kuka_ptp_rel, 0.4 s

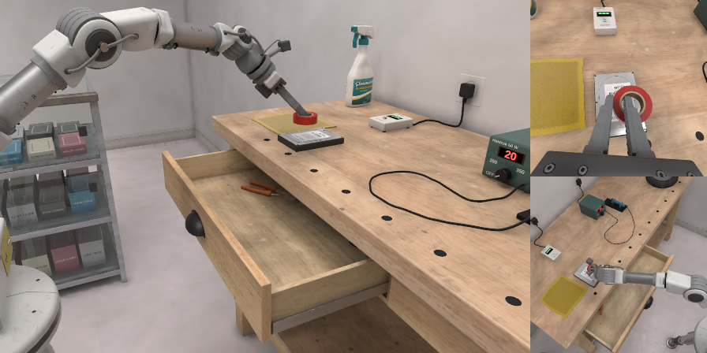R joints -8 48 17 54 -45 44 -131, 791 136 244, 68 -13 -72, -19 -98 0, 16. Torso joints 144. Camera 251 -761 521, 40 82 -40, 90 -44 0

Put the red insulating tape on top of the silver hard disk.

PTP_REL {A1 -2.04, A2 7.68, A3 -0.48, A4 -8.58, A5 -0.50, A6 0.66, A7 -0.58}
GRIP(0.1)
